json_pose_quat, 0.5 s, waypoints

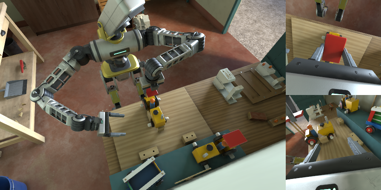R 488 -114 180, 20 88 -42, 97 -23 0, 90. L 374 85 234, -15 -1 -99, 1 100 -1, 57. Base. Camera 809 -86 918, -52 15 -84, 34 94 -5
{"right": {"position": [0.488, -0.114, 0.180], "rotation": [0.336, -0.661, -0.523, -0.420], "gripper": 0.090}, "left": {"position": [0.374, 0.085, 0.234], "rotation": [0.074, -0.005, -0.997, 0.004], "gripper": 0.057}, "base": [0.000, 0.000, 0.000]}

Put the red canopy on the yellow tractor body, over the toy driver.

{"left": {"position": [0.375, 0.086, 0.228], "rotation": [0.077, -0.007, -0.997, 0.002], "gripper": 0.046}}
